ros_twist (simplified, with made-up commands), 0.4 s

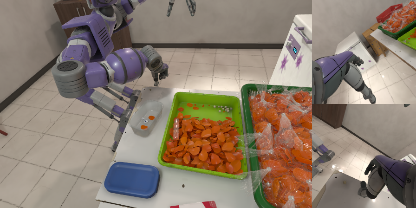R 406 -171 788, 0 0 -100, 14 99 0, 13, tips 17 27 107, 17 67 108, 7 44 75, -10 40 66. L 482 68 1031, 0 0 -100, -100 0 0, 96, tips 15 12 123, 21 -106 124, 4 -106 125, -13 -107 122. Camera 592 -887 1322, -22 71 -67, 97 21 -9

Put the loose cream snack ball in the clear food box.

right_twist: {linear: {x: -0.100, y: -0.041, z: -0.059}, angular: {x: 0.00, y: 0.00, z: -0.35}}
right_gripper: {position: 0.014}
right_thumb: {thumb_x: 0.000, thumb_y: 0.000, thumb_z: 0.000}
right_index: {index_x: 0.000, index_y: 0.000, index_z: 0.000}
right_middle: {middle_x: 0.000, middle_y: 0.000, middle_z: 0.000}
right_ring: {ring_x: 0.000, ring_y: 0.000, ring_z: 0.000}
left_twist: {linear: {x: 0.000, y: 0.000, z: 0.000}, angular: {x: 0.00, y: 0.00, z: 0.00}}
left_gripper: {position: 0.096}
left_thumb: {thumb_x: 0.000, thumb_y: 0.000, thumb_z: 0.000}
left_index: {index_x: 0.000, index_y: 0.000, index_z: 0.000}
left_middle: {middle_x: 0.000, middle_y: 0.000, middle_z: 0.000}
left_ring: {ring_x: 0.000, ring_y: 0.000, ring_z: 0.000}
